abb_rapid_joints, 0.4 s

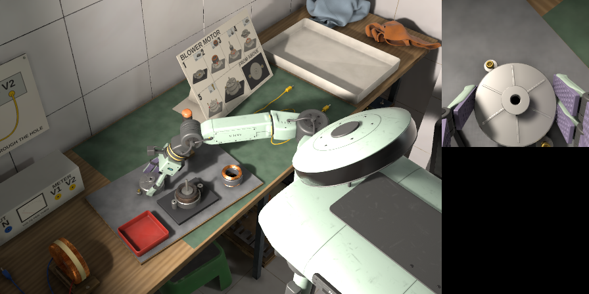R joints 58 102 -89 113 -79 51 1, 761 112 887, 34 47 -82, 82 -58 0, 80. Torso joints 613. Base. Camera -247 676 2148, 54 -47 -70, -65 -76 0
MoveAbsJ [57.6,102.1,-89.4,113.0,-79.2,50.7,0.5], vmax, fine, tool0;
g_MoveTo 80.0;
Set_torso [612.7];
Set_base [0.0,0.0,0.0];

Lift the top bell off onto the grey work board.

MoveAbsJ [57.6,101.8,-89.5,112.8,-78.8,50.7,0.3], vmax, fine, tool0;
g_MoveTo 99.2;
